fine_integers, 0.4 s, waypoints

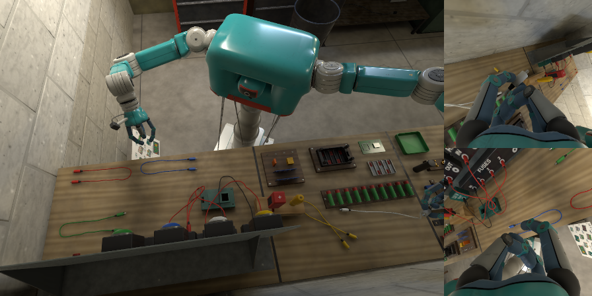R 517 -279 1107, 43 42 -80, -57 -56 -60, 0, tips 0 22 80, 15 0 123, 0 -7 98, -15 0 123. L 437 630 1196, 67 -40 -62, 53 -34 78, 0, tips 0 -22 80, 14 0 124, 0 8 98, -7 0 121. Base. Camera 765 112 1860, -39 -15 -91, -37 93 1
51710,-27868,110697,-23343,9836,-3297,0,0,2218,8001,1527,0,12292,0,-725,9842,-1543,0,12327,43698,62957,119623,20163,11245,5607,0,0,-2187,7983,1412,0,12441,0,768,9822,-719,0,12111,0,0,0

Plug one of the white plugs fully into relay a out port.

51707,-27873,110701,-23339,9833,-3306,0,0,2358,8536,1516,0,12295,0,-1728,8745,-1532,0,12330,43821,62107,127491,18979,11970,6520,0,0,-2338,8510,-161,0,11643,0,1691,8678,931,0,10994,0,0,-2
